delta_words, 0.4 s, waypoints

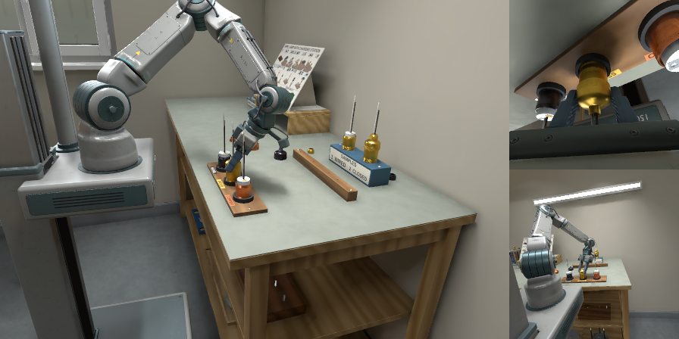R -54 361 893, -48 87 13, -25 1 -97, 46. Base. Camera 432, 1 39 92, 100 -2 0

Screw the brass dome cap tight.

R right 0 ccw 24 open 15 B500500500
